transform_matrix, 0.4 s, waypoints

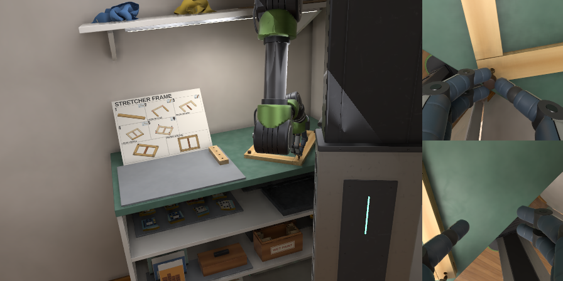R 464 10 87, -2 -7 -100, -27 -96 7, 55, tips 0 -36 145, 12 36 147, -12 36 147. L 352 156 56, 0 0 -100, 86 -52 0, 4, tips 0 11 144, 12 -10 146, -12 -10 146. Base. Camera -980 188 662, 90 22 -38, 21 -97 -9
right matrix: 0.964 -0.266 -0.020 0.464 -0.267 -0.961 -0.069 0.010 -0.001 0.072 -0.997 0.087; gripper: 0.055; thumb: 0.000 -0.036 0.145; index: 0.012 0.036 0.147; middle: -0.012 0.036 0.147
left matrix: 0.518 0.856 -0.003 0.352 0.856 -0.518 0.000 0.156 -0.001 -0.002 -1.000 0.056; gripper: 0.004; thumb: 0.000 0.011 0.144; index: 0.012 -0.010 0.146; middle: -0.012 -0.010 0.146
base: 0.000 0.000 0.000

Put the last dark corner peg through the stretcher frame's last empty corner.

right matrix: 0.964 -0.266 -0.020 0.464 -0.267 -0.961 -0.070 0.010 -0.001 0.072 -0.997 0.087
left matrix: 0.517 0.856 -0.002 0.355 0.856 -0.517 0.001 0.157 -0.001 -0.002 -1.000 0.045; gripper: 0.000; thumb: 0.000 0.004 0.142; index: 0.012 -0.005 0.144; middle: -0.012 -0.005 0.143
